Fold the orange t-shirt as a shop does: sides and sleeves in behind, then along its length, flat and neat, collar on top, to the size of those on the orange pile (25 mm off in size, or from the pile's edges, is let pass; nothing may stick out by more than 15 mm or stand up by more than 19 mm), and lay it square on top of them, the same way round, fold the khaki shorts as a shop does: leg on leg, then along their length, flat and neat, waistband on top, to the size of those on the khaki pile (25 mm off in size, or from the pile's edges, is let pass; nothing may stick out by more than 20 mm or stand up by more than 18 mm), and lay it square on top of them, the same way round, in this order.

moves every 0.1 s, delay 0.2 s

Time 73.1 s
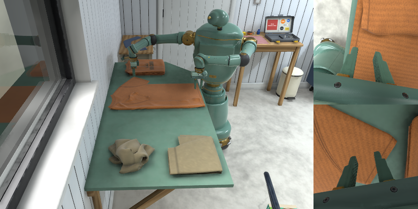C533 R452744728500600500489500599033e491690789 L577741664500600490400500497030e648681661

R501504507 L501504515
R501505507500501500500 L500505522
R502505506500501500500 L500507529
R502505506500501500500 L500509534
R501505507500502500500 L500510538e490505505
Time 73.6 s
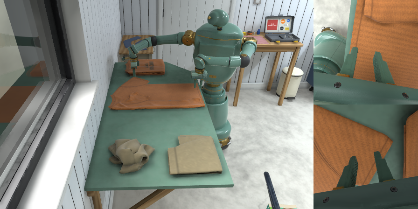C533 R453746731500600500492500600033e492694792 L577742671499600500400499497030e649683661

R502505507 L501510541500500499500e489505506
R502505506500501500500 L501510542e486504508
R502505505500501500500 L500511542
R501504504500501500500 L500511540
R501505504500501500500 L501510537
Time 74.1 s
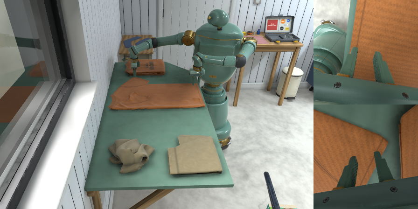C533 R453749734500600500494500600033e494699794 L576748691500600499400500497030e643685664

R501504504500502500500 L501508532
R501502503 L500507526
R501501502 L500504517
L501501507
hold
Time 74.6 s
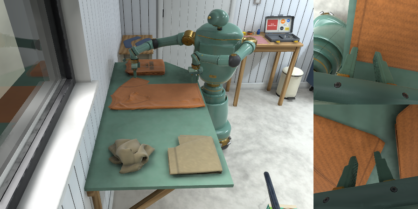C533 R454752736500600500497500600033e495702796 L576752709500600499400500497030e635686669

L500500500
hold
R498504501 L501503502
R495511502 L503509504
R494514502 L504512506
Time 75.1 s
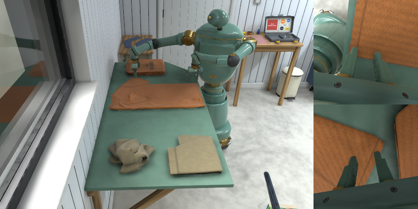C533 R454752736500600500497500600033e495702796 L576753712500600500400500497030e634686670

R494512502 L504511506
R497509502 L503508504
R499505501 L501504502
R500505501500500500497 L500503500
R500504501
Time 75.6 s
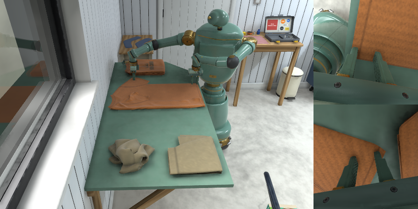C533 R451758737500600500497500600033e495704795 L578759714500600500400500497030e633689671

hold
R500503500
hold
L500502500500500500497
R500503500500500500496 L499502500
R500503499500500500490 L498502500500500500494
R500503498500500500490 L497502500
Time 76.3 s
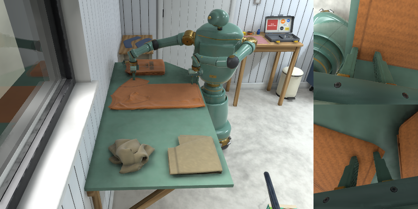C533 R451758737500600500497500600030e495704794 L578759714500600500400500497028e633689671

R500503498 L497502499
R500503497 L497502499500500501497
R500503497500500500493 L497502500500500501490
R500503497 L497502500500500500495
L497502500
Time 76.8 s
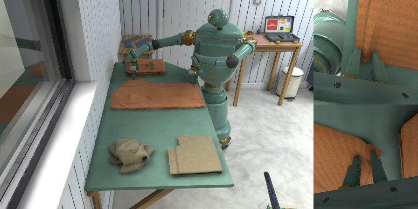C533 R451758736500600500497500600020e495703794 L577759714500600500400500497019e633689671

R500503498499500500497 L497502500500500500497
R501503497499500500495 L497502500
R501503497 L497502500500500500497
R500503498 L497502500
R500503498500501500497 L498502499500500501497
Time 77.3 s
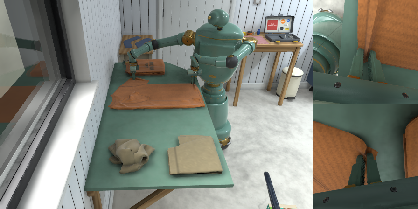C533 R451757735500600500497500600007e494703793 L575759714500600500400500497010e632689672

R500503497 L497502499
R501503497 L497502499
R500503497 L497502500
hold
R500503499500499500490
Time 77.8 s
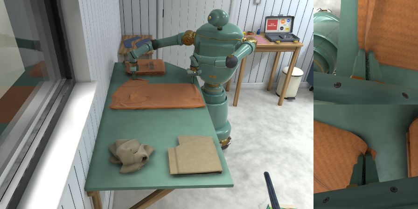C533 R451757733499600500498500600003e494702792 L574759714500600500400500497004e631690672

hold
hold
hold
hold
R501493499 L499496499503500500500
R501482497 L499490498506500500500
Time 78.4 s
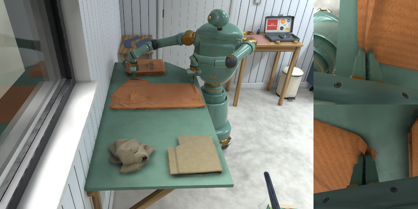C533 R451757733499600500497500600003e494702792 L574759714500600499400500497004e631690673

R501474495 L501485497506500500500
R501470493 L502484497506500500500
R501472491500500499500 L501485496508500500500
R500475489e494477491 L501488495509500500500
R500477487e496490489 L501490494509500500500
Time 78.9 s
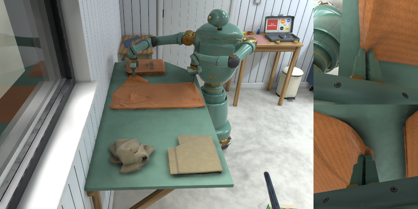C533 R451746730499600500497500600003e492695791 L574752713500600510400500497004e634688670

R500479487 L501490494508500500500
R500480484 L502491493508500500500
R499479481 L502491492509500500500
R500479478 L501492490510500500500
R500481477500500501500 L501492490510500500500
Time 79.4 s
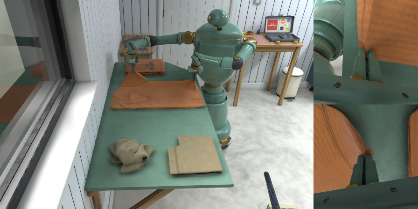C533 R451735723501600500497500600003e490691784 L574747709499597526400500497004e640690666

R500484476 L501493489510500500500
R500486474 L501495488511500500500
R500487471 L502495487511500500500
R501488468e501491467 L502495485511500500500
R501488468e502487469 L502495484511500500500
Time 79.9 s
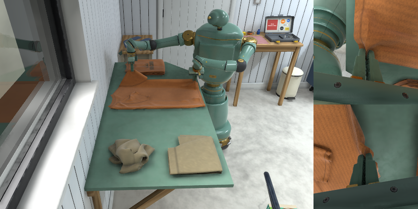C533 R451726709501600500497500600003e489695768 L575743703499589545400500497004e646693664

R501489470e504490469 L501495486512500501500
R501492473 L501496487511500500500
R501495478 L501497490511500500500
R500497486 L500498494509500500500
R500498494
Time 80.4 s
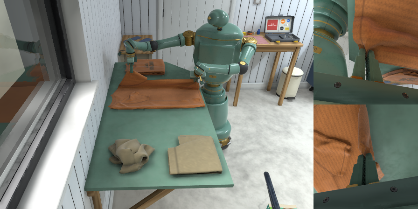C533 R451721693501600500497500600003e491690749 L576741695498578563400500497004e649697663

hold
hold
hold
hold
hold
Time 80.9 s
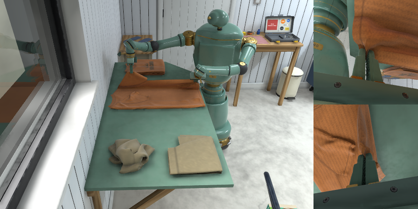C533 R451720690500600500497500600003e493689745 L575741694498574567400500497004e648698663

hold
hold
hold
hold
hold
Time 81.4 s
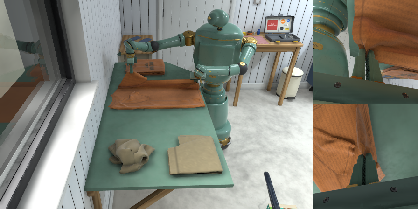C533 R451720690500600500497500600003e493689745 L575741694498574567400501497004e648698663

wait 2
L501499500
hold
R501499502 L501499501 B501500500
R501499503 L500500503 B502501500
R500500504 L500500504 B503501500
R500500504 L501500505 B504501500
R500499506 L501500506 B505502500
R501499507 L500500507 B506503500
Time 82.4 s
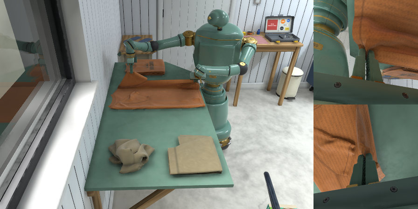C533 R451720691500600500497500600003e492689746 L575741694498574567400500497004e648698662

R501499508 L501499508 B507503500
R500500509 L501499509 B508503500
R500500510 L500500509 B509503500
R501499511 L500500511 B510503500
R501499512 L501499512 B511504500
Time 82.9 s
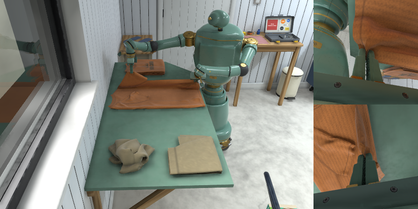C533 R451720691500600500497500600003e491690746 L576741694498574567400500497004e649699659

R500499512 L501499512 B512504500
R500500513 L501500512 B513504500
R500500514 L500500514 B513505500
R500499515 L500499515e498505503 B514505500
R501499516 L501499516 B514505500
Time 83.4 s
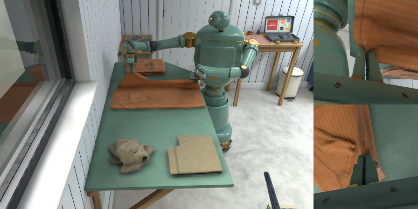C533 R451720690500600500497500600003e489690747 L576741694498574567400500497004e649700653

R500500516 L500500516 B515505500
R500500516 L500500516 B515505500
R500499516 L500499516 B515505500
R501499517 L501499517 B516506500
R501499517 L501500517 B516506500
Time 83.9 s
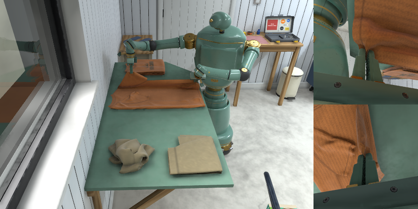C533 R451721690500600500497500600003e488689748 L575741694498574567400500497004e648702645

R501500517 L501500516 B516506500
R500500518 L500499517 B516505500
R500499517 L501499517 B516505500
R500499517 L501500517 B516506500
R501499516 L501500516 B516506500
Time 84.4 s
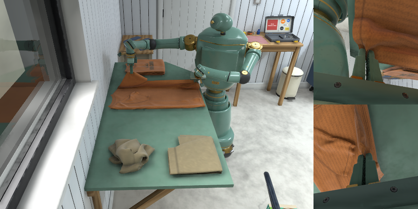C533 R451720690500600500497500600003e489686749 L575741694498574567400500497004e646702637

R501499516 L501500516 B515505500
R500500516 L500500516 B515505500
R500500516 L500499516 B515505500
R501499515 L501499514e495504505 B514505500
R500499515 L501500514e495505505 B513505500
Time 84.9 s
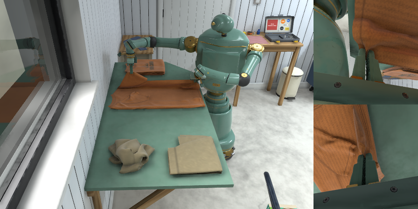C533 R451720690500600500497500600003e490680750 L576741693498574567400500497004e644703630

R500499514 L500500514 B513505500
R500499513 L500500513 B512504500
R501500512 L501499511 B511504500
R501500512 L501499511 B511504500
R501499510 L501500510 B510503500
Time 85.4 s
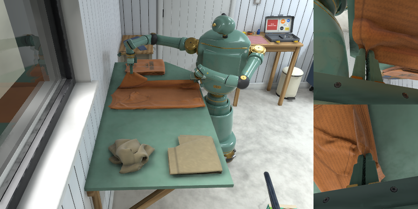C533 R451720690500600500497500600003e492674749 L575741693498574567400500497004e641705625

R500499509 L500500509 B509503500
R500500509 L500499509 B508503500
R500499508 L501499508 B507502500
R500499506 L501500506 B506502500
R500499505 L500500505 B505502500
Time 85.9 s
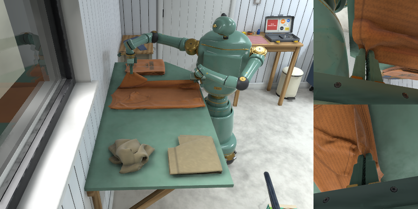C533 R451721690500600500497500600003e494670748 L575741693498574567400500497004e639705620

R501499504 L500499504 B503501500
R501499503 L501499503 B502501500
hold
L500500501
L500500501
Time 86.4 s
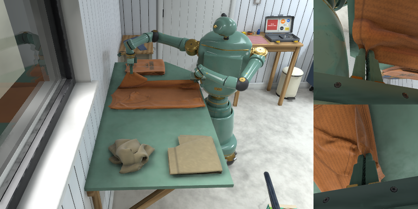C533 R451720690500600500497500600003e495668747 L576741693498574567400500497004e638705619

hold
hold
hold
hold
hold
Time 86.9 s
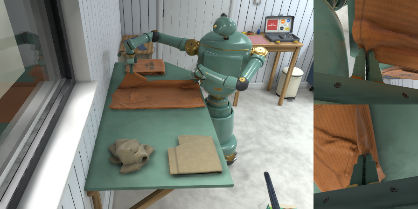C533 R451720689500600500497500600003e495668747 L575741693498574567400500497004e638705619

hold
R501500493 L500500499502500500500
R501501484 L500500497504500500500
R500502478 L501500495504500500500
R500503476 L501501494504500500500
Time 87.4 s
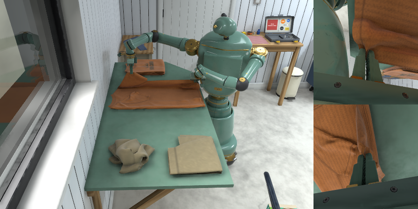C533 R451720689500600500497500600003e495669746 L575741693498574567400500497004e639705619

R501504474 L500501494505500501500
R501505473 L500501494505500500500
R501505474 L501501494504500500500
R501506476 L501501495504500500500
R501506479 L500502495503500500500
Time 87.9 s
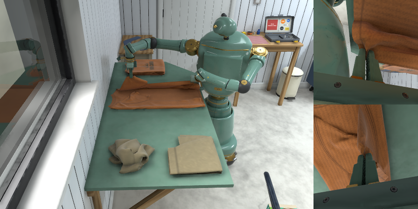C533 R452722676500600500497500600003e490680735 L576741690498568574400500497004e642709618

R501507480 L500502496503500500500
R501509481 L500502496503500500500
R502511481 L500502496
R501513482 L500502496502500500500
R501513483 L500502496502500500500
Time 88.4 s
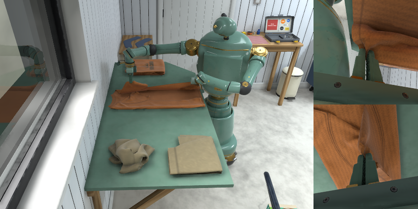C533 R452727663500600500497500600003e489688723 L576743687498562578400500497004e644712618

R501514484 L500503497502500500500
R502515484 L500503497502500500500
R502516485 L500503497502500500500
R501516486 L500503497502500500500
R501518487 L500503498502500500500
